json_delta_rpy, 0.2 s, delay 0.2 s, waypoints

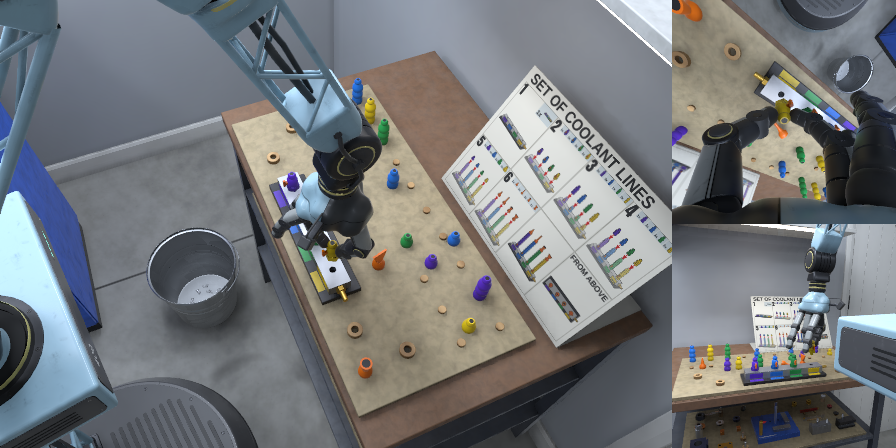R 569 -19 136, -2 6 -100, -42 91 6, 13, tips 0 -20 175, 30 95 177, 0 17 178, -30 99 175. Base. Camera 298 -450 957, 30 47 -83, 84 -54 0

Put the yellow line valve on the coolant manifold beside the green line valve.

{"arm": {"position": {"x": 0.1, "y": -1.5, "z": -26.1}, "rotation": {"roll": 0.1, "pitch": 0.3, "yaw": 0.5}, "grip": 0.00, "thumb": {"thumb_x": 0.0, "thumb_y": 25.3, "thumb_z": -12.6}, "index": {"index_x": 0.0, "index_y": -0.3, "index_z": 0.1}, "middle": {"middle_x": 0.0, "middle_y": -40.9, "middle_z": -24.0}, "ring": {"ring_x": 0.0, "ring_y": -0.6, "ring_z": 0.3}}, "base": {"forward": 0.3, "left": 0.0, "turn_left": 0.0}}
